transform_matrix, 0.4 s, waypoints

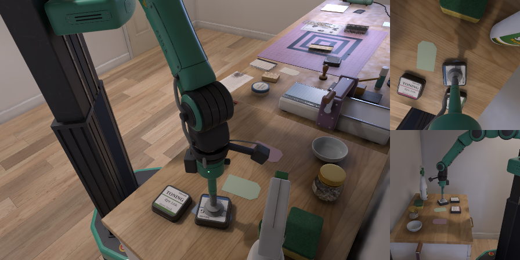R 307 -475 20, 0 0 -100, -26 -97 0, 0. Camera 281 -816 532, 1 77 -64, 99 -8 -8
matrix: 0.966 -0.259 -0.001 0.307 -0.259 -0.966 -0.001 -0.475 -0.001 0.001 -1.000 0.020; gripper: 0.000

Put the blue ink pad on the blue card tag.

matrix: 0.966 -0.259 -0.001 0.308 -0.259 -0.966 0.000 -0.477 -0.001 0.000 -1.000 0.018; gripper: 0.040
